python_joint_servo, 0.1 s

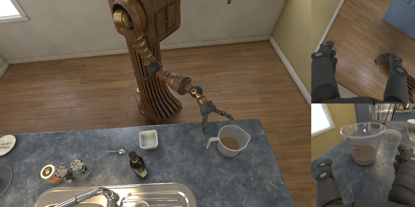R joints 16 -7 79 125 28 -40, 756 -262 87, 92 -33 -23, -34 -94 0, 126, tips 0 -85 139, 23 83 141, 0 83 141, -23 83 141. L joints 32 97 133 -78 88 -66, 419 371 436, 43 -6 -90, -30 -95 -9, 126, tips 0 76 145, 23 -74 147, 0 -74 147, -23 -74 147. Torso joints 890. Camera 932 -810 1022, -47 37 -80, 72 69 -10
right.servo_j([0.283, -0.115, 1.379, 2.184, 0.486, -0.697])
right.gripper.move(0.126)
right.move_thumb(0.000, -0.085, 0.139)
right.move_index(0.023, 0.083, 0.141)
right.move_middle(0.000, 0.083, 0.141)
right.move_ring(-0.023, 0.083, 0.141)
left.servo_j([0.552, 1.692, 2.320, -1.369, 1.528, -1.148])
left.gripper.move(0.126)
left.move_thumb(0.000, 0.076, 0.145)
left.move_index(0.023, -0.074, 0.147)
left.move_middle(0.000, -0.074, 0.147)
left.move_ring(-0.023, -0.074, 0.147)
torso.move(0.890)

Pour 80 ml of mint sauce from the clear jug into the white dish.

right.servo_j([0.282, -0.116, 1.380, 2.185, 0.485, -0.701])
right.move_index(0.023, 0.084, 0.141)
right.move_middle(0.000, 0.084, 0.141)
right.move_ring(-0.023, 0.084, 0.141)
left.servo_j([0.595, 1.607, 2.324, -1.403, 1.616, -1.130])
